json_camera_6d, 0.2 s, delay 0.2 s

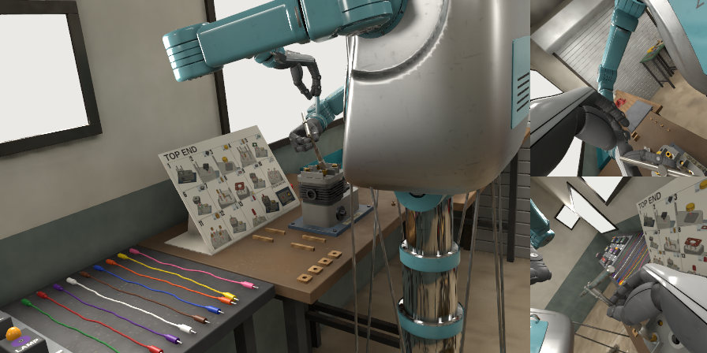R 124 -96 1213, 25 31 -92, -87 48 -8, 4, tips 15 38 124, 21 56 125, 4 57 125. L 122 -219 1197, 37 82 44, -71 55 -43, 4, tips 15 -37 124, 24 -56 126, 6 -56 125. Base. Camera 498, -10 -96 -26
{"right": {"position": [0.124, -0.096, 1.213], "rotation": [-0.413, -0.824, -0.389, -0.875, 0.478, -0.082], "gripper": 0.004, "thumb": [0.015, 0.038, 0.124], "index": [0.021, 0.056, 0.125], "middle": [0.004, 0.057, 0.125]}, "left": {"position": [0.122, -0.219, 1.197], "rotation": [0.598, 0.149, -0.787, -0.710, 0.555, -0.434], "gripper": 0.004, "thumb": [0.015, -0.037, 0.124], "index": [0.024, -0.056, 0.126], "middle": [0.006, -0.056, 0.125]}, "base": [0.000, 0.000, 0.000]}

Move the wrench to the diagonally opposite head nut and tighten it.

{"right": {"position": [0.126, -0.095, 1.214], "rotation": [-0.392, -0.842, -0.371, -0.901, 0.432, -0.028], "gripper": 0.000, "thumb": [0.017, 0.048, 0.121], "index": [0.020, 0.048, 0.122], "middle": [0.004, 0.052, 0.123]}, "left": {"position": [0.122, -0.220, 1.198], "rotation": [0.598, 0.150, -0.787, -0.710, 0.555, -0.434], "gripper": 0.004, "thumb": [0.016, -0.037, 0.124], "index": [0.024, -0.056, 0.125], "middle": [0.007, -0.055, 0.125]}, "base": [0.000, 0.000, 0.000]}
